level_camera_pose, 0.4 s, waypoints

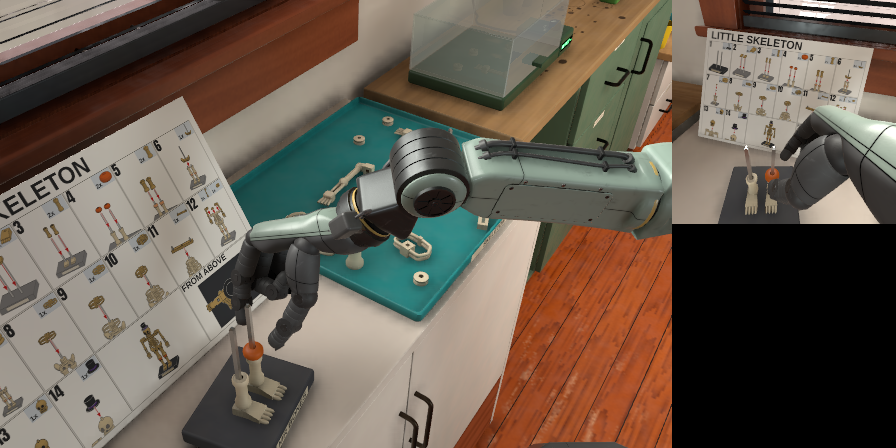R -84 570 529, -31 87 -37, -75 2 66, 19, tips 19 30 149, 20 83 151, 8 53 86, -13 49 78. Camera 694, 0 63 78, 100 0 0
R479643382469587463425502566019t500500500i500500500m500500500r500500500

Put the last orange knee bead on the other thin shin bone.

R482639390470588463426503567018t500501500i500499500m500499503r500500501
